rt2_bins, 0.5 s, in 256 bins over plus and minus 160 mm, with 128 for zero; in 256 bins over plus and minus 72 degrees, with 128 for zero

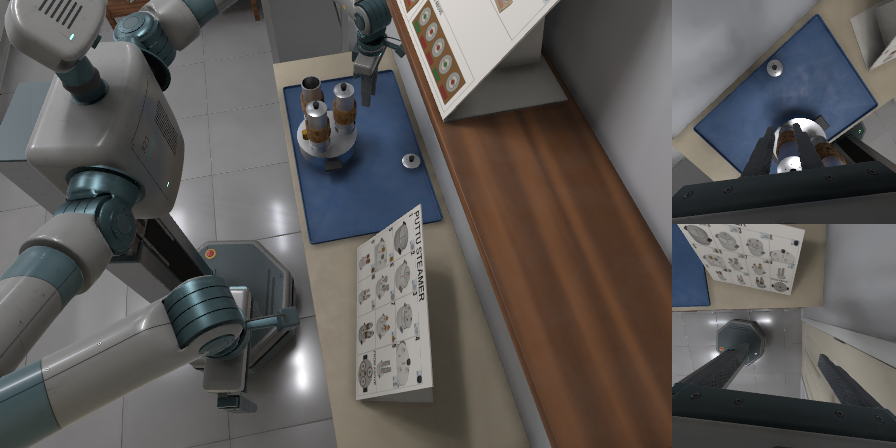R 371 -475 474, 0 0 -100, 0 -100 0, 128. L 598 278 267, -1 0 -100, -37 -93 0, 34. Base. Camera 531 -618 1209, -3 47 -88, 100 -1 -4

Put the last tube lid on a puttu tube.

0 128 128 128 128 128 128 0 183 111 62 128 128 135 186 128 128 128
